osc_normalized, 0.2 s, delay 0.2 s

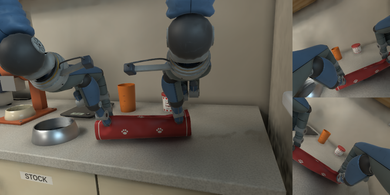R 756 -204 975, 33 5 -94, 91 25 33, 0, tips 27 63 199, 31 86 201, 11 72 101, -19 69 90. L 698 5 975, 37 -14 -92, -91 -26 -33, 0, tips 26 -62 199, 30 -86 201, 11 -72 101, -18 -69 90. Camera 111 -353 1189, 91 35 -24, 34 -94 -6

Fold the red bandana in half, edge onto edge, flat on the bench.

[-0.094, -0.028, -0.097, -0.014, 0.009, 0.000, 1.00, 0.000, 0.000, 0.000, 0.000, 0.000, 0.000, 0.000, 0.000, 0.000, 0.000, 0.000, 0.000, -0.089, -0.025, -0.095, 0.008, 0.007, -0.011, 1.00, 0.000, 0.000, 0.000, 0.000, 0.000, 0.000, 0.000, 0.006, 0.009, 0.000, 0.005, 0.012]
